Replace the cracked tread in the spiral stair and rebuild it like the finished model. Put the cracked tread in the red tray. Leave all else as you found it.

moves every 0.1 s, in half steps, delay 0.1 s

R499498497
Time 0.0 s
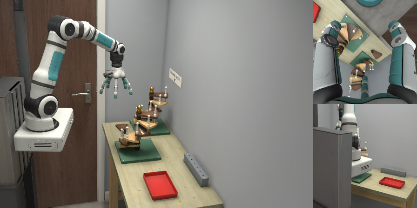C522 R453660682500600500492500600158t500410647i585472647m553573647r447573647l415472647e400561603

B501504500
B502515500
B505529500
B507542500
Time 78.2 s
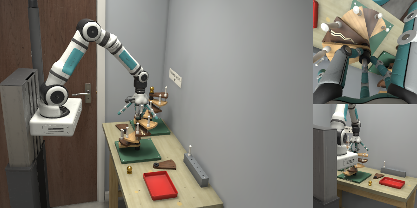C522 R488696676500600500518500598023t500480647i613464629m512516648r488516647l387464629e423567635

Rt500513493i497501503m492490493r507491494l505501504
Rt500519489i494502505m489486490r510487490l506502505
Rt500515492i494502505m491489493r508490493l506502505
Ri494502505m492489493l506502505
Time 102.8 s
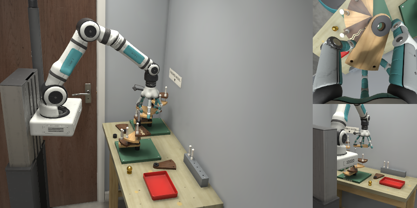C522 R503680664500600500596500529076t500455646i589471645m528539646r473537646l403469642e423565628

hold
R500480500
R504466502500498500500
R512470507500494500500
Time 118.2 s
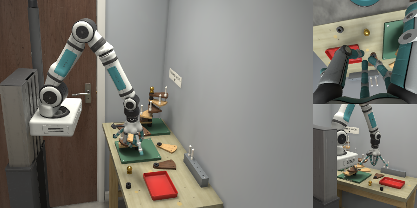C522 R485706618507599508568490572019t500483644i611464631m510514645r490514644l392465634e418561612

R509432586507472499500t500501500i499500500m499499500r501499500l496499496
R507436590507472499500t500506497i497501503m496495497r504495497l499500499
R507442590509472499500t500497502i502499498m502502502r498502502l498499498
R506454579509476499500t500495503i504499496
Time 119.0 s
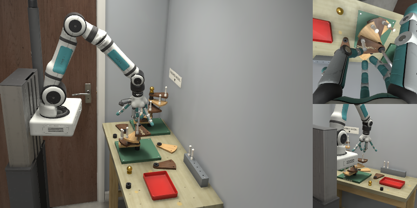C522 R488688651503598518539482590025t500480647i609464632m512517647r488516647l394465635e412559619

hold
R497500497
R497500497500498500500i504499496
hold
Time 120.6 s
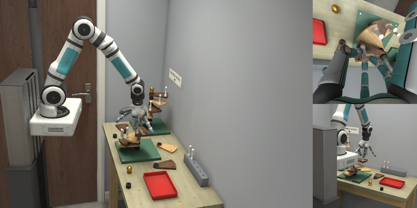C522 R488699651503598519537482591023t500481647i613463629m512516647r489516647l393465634e420562621

Rt500505500m496495500r504495500
Rt500505500m496495500r504495500
Rt500505499m496495499r504495499
Rt500501499m497496499r501498499
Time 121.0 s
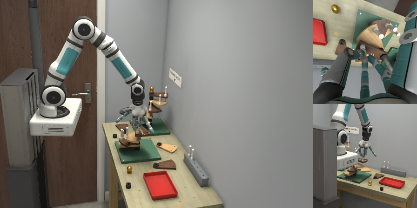C522 R488699651503598519537482591010t500486647i613463629m508511648r492511648l392465634e420562621

Rt500512493i497501503m493490493r507490493l497499497
Rt500522485i494502505m487483486r513483486l499500500
Rt500529478i494502505m484479480r516478480l503501502
Ri494502505m484480481r516479481l505502504
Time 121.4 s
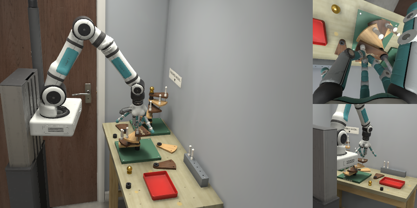C522 R488699651503598519537482591006t500488646i609465633m507508647r493509647l392465634e420562621

Rt500527480i494502505l506502505
Ri494502505l506502504
Ri494502504l505502504
Ri494502504
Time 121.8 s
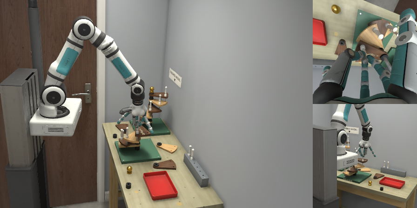C522 R488699651503598519537482591006t500489646i602467638m507508647r493509646l400467639e420562621

R497494497i495502503l504501502
R499484497i495502503l500499500
R499470497i495501503l500500499
R499450497i496501502l501501501
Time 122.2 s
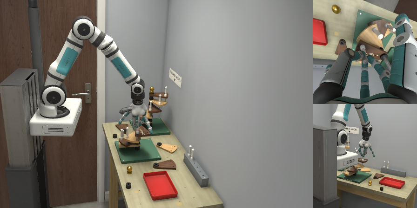C522 R488697651503598519538482591006t500489646i596469642m507508647r493509646l402468641e417561620

R499436497501502498500
R500430496501504498500i498501501l503501502
R507436494500508500500i498501501l499499499
R529460484500514500500
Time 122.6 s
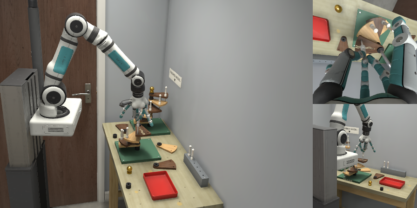C522 R488684650504598519539481590006t500489646i592470644m507508646r493509646l404469643e409558618

R553490473502520501500i498501501l500500499
R576514460502524501500
R590528456500526500500t500526481i498500500l503501502
R598532459500528500500l505502503
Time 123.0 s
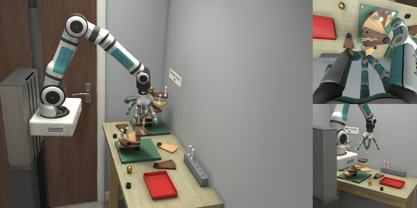C522 R501683644506598518553481583006t500489646i590471645m507508646r493509646l404469642e419562617

R599532462500530500500
R599534466498530499500l502501501
R599536471499528497500l501500500
R601538478501528498500
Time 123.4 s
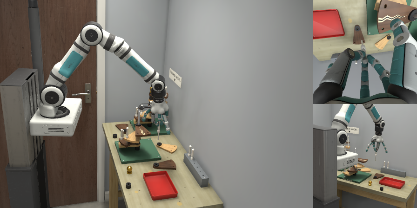C522 R523690637509598516569482570006t500489646i589471645m507508646r493509646l408470644e436572617

R602538480501528498500l502500501
R602540485499528497500
R601540487499530497500
R602540489501530498500
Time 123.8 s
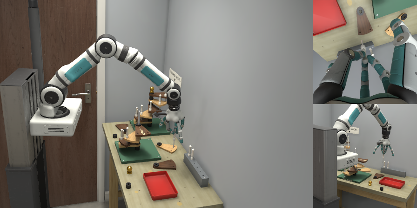C522 R545699633512598514582482554006t500489646i589471645m507508646r493509646l410470645e452587617

R602540489501528498500
R596542489499528497500
R582542491499526497500
R553540494501520498500
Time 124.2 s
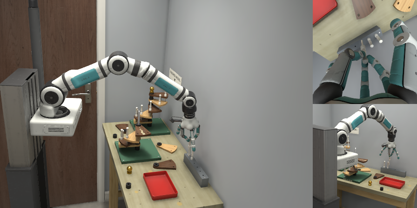C522 R567709631515598510592482535006t500489646i589471645m507508646r493509646l410470645e465608617

R525534498501512498500
R507518499499506497500
Rm483481481
R497496501501500498500
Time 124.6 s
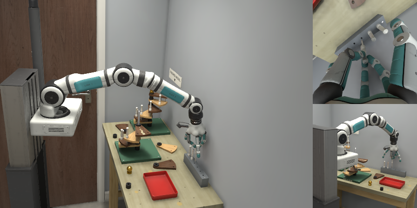C522 R572715630516598509594482527006t500489646i589471645m507508646r493509646l410470645e468615617

hold
R496498498
hold
hold
hold
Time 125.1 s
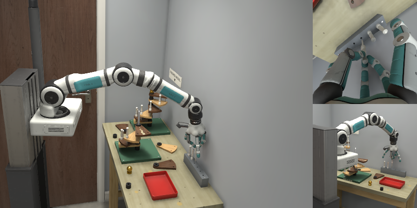C522 R572715631517598509594481527006t500489646i589471645m506509646r493509646l410470645e467614617

R496502498498500499500
R494506499
R494508499498500499500
R496508498
R496508498
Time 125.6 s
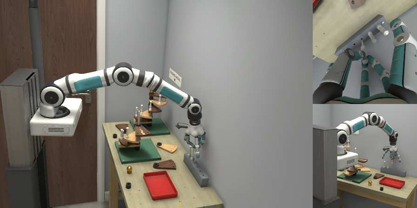C522 R572716631517598508594481528006t500489646i589471645m506509646r493509646l410470645e467614618

R496508498
R496510498
R499510497
R499508497
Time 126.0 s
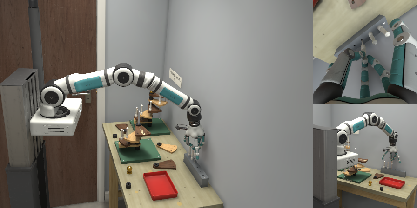C522 R572719631517598508594481528006t500489646i589471645m506509646r493509646l410470645e468616618

R499508497
R498508499
R498508499
R501508498
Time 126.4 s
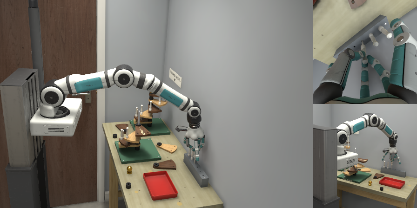C522 R572721631517598508594482528006t500489646i589471645m506509646r493509646l410470645e468617618

R501508498
R499510497
R498510499
R500508500
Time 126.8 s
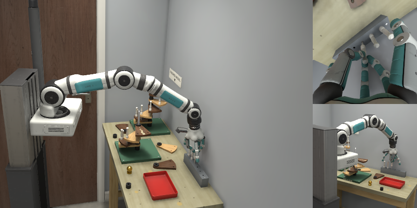C522 R572724631517598508594482528006t500489646i589471645m506509646r493509646l410470645e469619618

R500508500
R499508497
R499510497
R499510497
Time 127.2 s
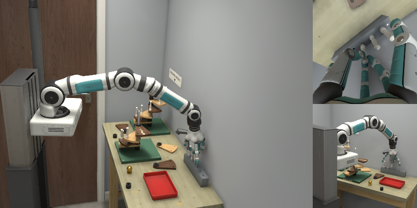C522 R572726631517598508594482528006t500489646i589471645m506509646r493509646l410470645e469621618

R498510499
R498508499
R498508499
R499508497
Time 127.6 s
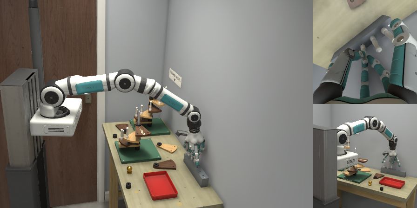C522 R572728631517598508594482528006t500489646i589471645m506509646r493509646l410470645e470623618

R499508497
R499508497
R498508499
hold
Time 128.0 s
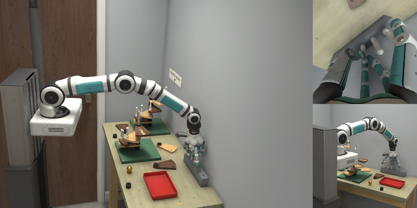C522 R573731631517598508594482528006t500489646i589471645m506509646r493509646l410470645e470625618

hold
Rt499524483m485481483r515480482
Rt500512493m492490493r508490493
Rt500499500m499500500r500499500
R499498497m500501500r499500500
Rr500500499
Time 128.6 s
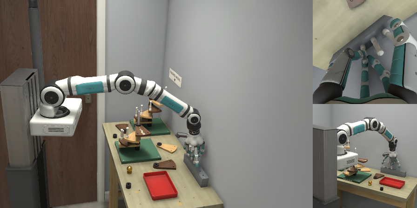C522 R573731631517598508594481528009t500487646i589471645m507510647r492510647l410470645e470625618

R496498498t500500499m500500499r500501499
R496498498t500499499i503499499m501501499r499502499l497499499
Rt500495500i506498497m504505499r496505500l495498497
Rt500492501i514496492m505506500r496505500l488496493
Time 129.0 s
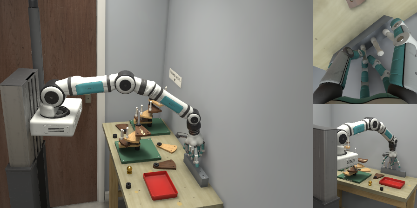C522 R573731631517598508594481528014t500485646i591470644m509512646r491512646l407470644e470625618

Rt500495501i516495490m503504500l488497493
R498486499t500499500i514496490r499502500l489497492
R498466499t500501500i509497493
R494440499500504500500t500497500i506498495m502503500r498503500l495498496
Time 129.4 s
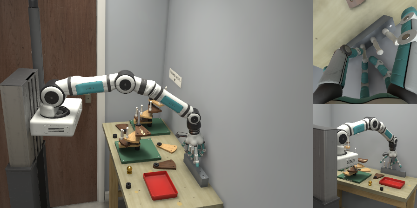C522 R573728631517598508594481528023t500480646i608465633m511516646r488516646l397467638e470622618

R487422501499510502500t500493500i504499497m504506500r496506500
R471418507498514506500t500490500i503499498m506508500r494508500
R445436516499518508500t500489500m507509500r493509500l496499496
R420456525499520506500t500489500m507510500r493509500l496499496
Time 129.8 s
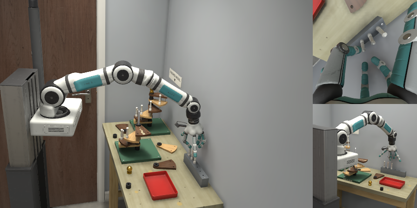C522 R566713633515599505597484518042t500470646i613463629m517523646r483523646l392465634e465608619

R402470532499520506500t500489500m507510500r493510500
R394478535501520509500t500489500i501500499m507510500r493510500l494498495
R392482534501520509500t500489500m507510500r493510500
R390482534501520509500t500489500m507510500r493509500
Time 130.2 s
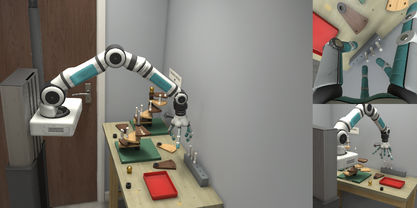C522 R542708641510599503599490502075t500454646i611464631m527536646r473537646l390464632e454590623

R390482534501520507500t500489500m507509500r493509500
R392482534501520507500t500489500i502499498m507509500r493509500
R392482534501520509500t500491500m506508500r494508500
R392482534501520509500
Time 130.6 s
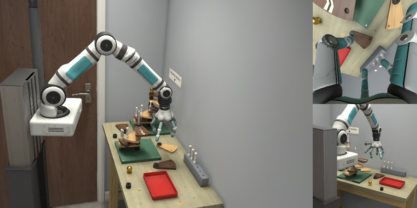C522 R521704648507600502599494488098t500442647i612463630m534546646r466546646l389464631e441577626

R392482534503520508500i500500499
R395484532503520508500
R405488529501518507500i501500499
R427500523501514507500i502499498
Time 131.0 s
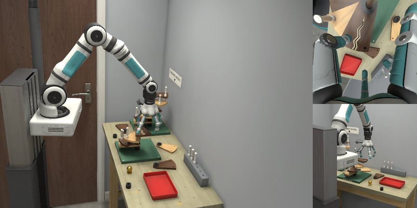C522 R497701656502600503596499473104t500440646i610464632m535548646r465548646l389464631e429568628

R458516512502512505500
R481522503503508503500i503499497
R494512499501504503500
hold
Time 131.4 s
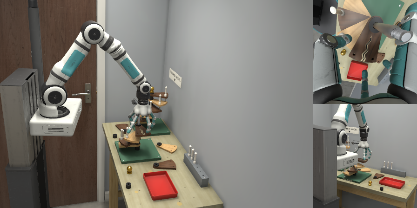C522 R494705658500600504595501468104t500440646i611464631m535548646r465548646l389464631e428568629

hold
R498514495
R501532494
R502538496
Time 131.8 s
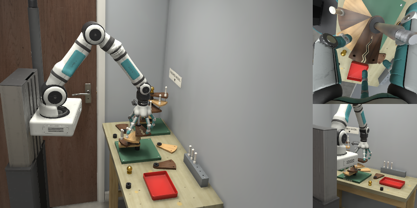C522 R494709657499600504595502468104t500440646i611464631m535548646r465548646l389464631e431570630

R499534497
R498520499
hold
hold
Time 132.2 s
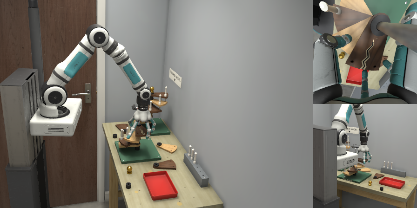C522 R494713658500600504595502468104t500440646i611464631m535548646r465548646l389464631e434572631

Rt500502500m499498500r501499500
Rt500505500m497496500r503496500
Rt500505500
Rt500505500m497496500r503496500
Rt500505500m497496500r503496500
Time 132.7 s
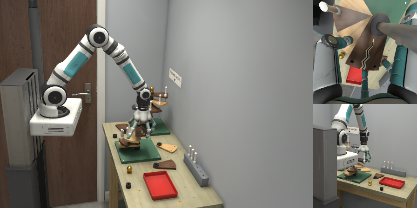C522 R494713658500600504595502468093t500446647i611464631m532544646r468544646l389464631e434572631

Rt500505500m497496500r503496500
Rt500505500m497496500r503496500
Rt500505500m497496500r503496500
Rt500505500r503496500
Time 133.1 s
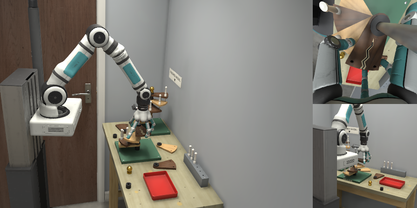C522 R494713658500600504595502468082t500451647i611464631m529540646r471540646l389464631e434572631

Rt500505500m497497500r503496500
Rt500499500m500501500r503496500
Rt500507498i501500499m496495499r504495499l500500499
Rt500515496i498501502m492489498r508490497l502501502
Rt500522493i495502504m489484496r511486495l505502504
Ri493502506l506502505
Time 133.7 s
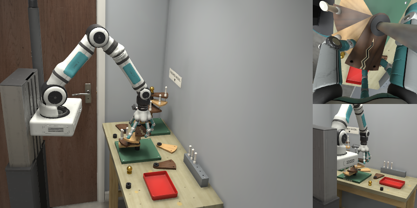C522 R494713657500600504595502468077t500454646i610465632m529539646r473537646l391465633e434572631

R499498497500500500500i494502505m488485495r511485495l506502505
Ri494502505l506502505
hold
R499498497500500500500
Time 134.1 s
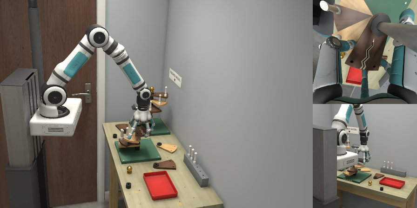C522 R494713657499600503595502468076t500455646i602467638m529538646r473537646l398467639e434572631

R499496497
R498492499496500498500
R496484498494500498500
R496466498494500498500
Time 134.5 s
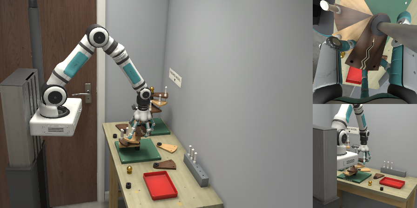C522 R494712657500600502595500469076t500455646i601467640m528538646r473537646l400468640e432572631

R496450498
R498440499
R499436497t500520494r512487495
R499434497
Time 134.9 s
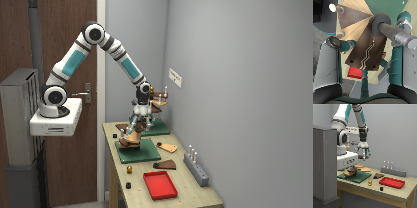C522 R494702657501600500595499468076t500455646i600467640m528539646r472536646l400468640e426567629

R498432499
R498432499
R498434499
R499442497
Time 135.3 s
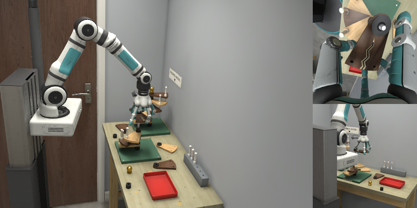C522 R494688657501600500595499468076t500455646i600467640m528539646r473537646l400468640e418562625

R499454497
R499474497
hold
hold
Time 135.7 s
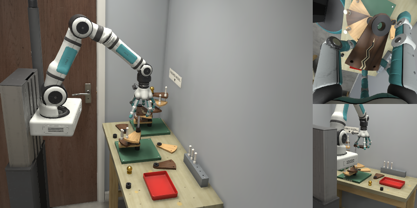C522 R494680658501600500595499468076t500455646i600467640m528539646r473537646l400468640e415561624

R497498497
hold
R497488497m488484495r513487495
R500470496502502501500
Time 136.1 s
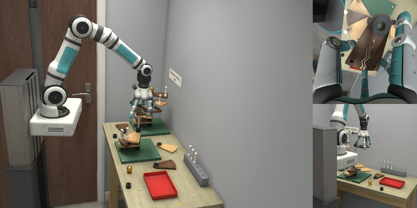C522 R494679657501600500595499468076t500455646i600467640m528539646r473537646l400468640e415561624

R504466484
R509476469500502500500
R515504450500504500500
R522538433
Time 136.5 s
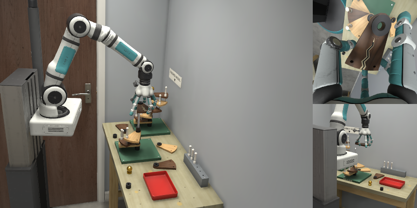C522 R496676652500600500594500466076t500455646i600467640m529538646r473537646l400468640e414560622

R527564422500504500500
R528574419
R529574417501502498500
R528574419501504498500
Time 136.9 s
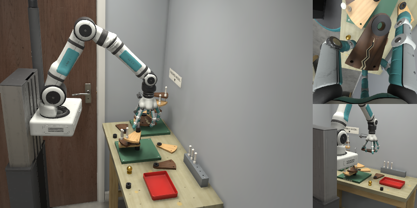C522 R502691635500600501593500464076t500455646i600467640m529538646r473537646l400468640e424564619

R528574419
R528574419498504499500
R527574416
R527574416501504498500
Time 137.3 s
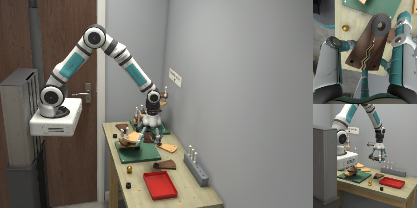C522 R509708618500600501592500462076t500455646i600467640m529538646r473537646l400468640e437572613

R528574419
R528574419501504498500
R528574419
R528574419498504499500
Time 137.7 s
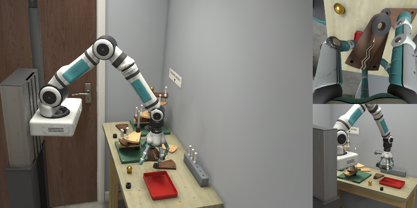C522 R515724600500600502591500460076t500455646i600467640m529538646r473537646l400468640e449584605

R527572422
R525572426501504498500
R521566441
R510554465
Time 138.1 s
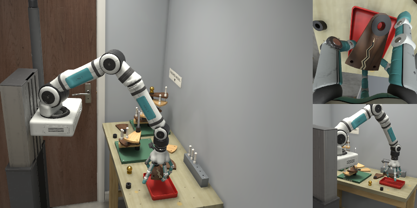C522 R521740585500600502590501457076t500455646i600467640m529538646r473537646l400468640e458597596

R504534486
hold
hold
R497496501
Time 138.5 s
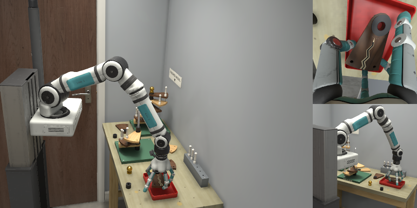C522 R522745583501600502590500457076t500455646i600467640m529538646r473537646l400468640e460601595

hold
Rm487484494r513488495
hold
R499498502
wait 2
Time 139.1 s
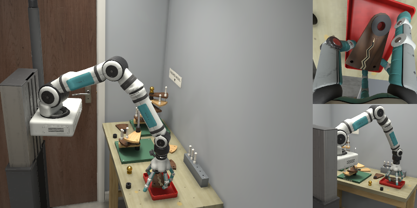C522 R522745583501600502590500457076t500455646i600467640m529538646r474537646l400468640e460601595

hold
R501514503500502500500
R503530503
R501536503500502500500
R499532502
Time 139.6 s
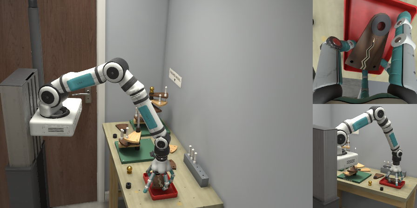C522 R522749584501600502590500456076t500455646i600467640m529538646r474537646l400468640e462605595

R497524501
R498514499
R498506499
hold
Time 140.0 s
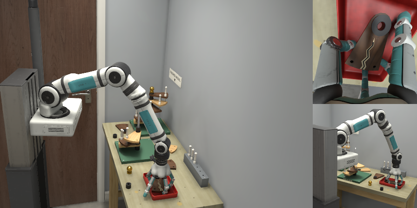C522 R522754584501600502590500456076t500455646i600467640m529538646r474537646l400468640e464608595

hold
R498498499t500510498m493492498r507494498
R498496499t500499500m500499500r500499500
Rm500501500r500501500
Rr500501500
Rt500500499m500501500r500501500
